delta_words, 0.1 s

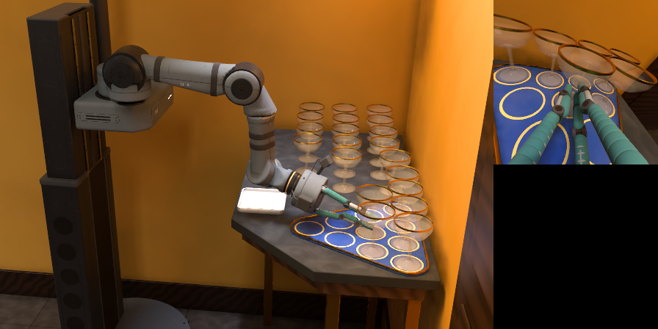R 312 759 1381, 89 28 -36, 3 -83 -56, 15. Base. Camera 801, 0 40 91, 100 -1 0

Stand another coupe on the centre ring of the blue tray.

R down 3 tipaway 0 close 5 B500500500
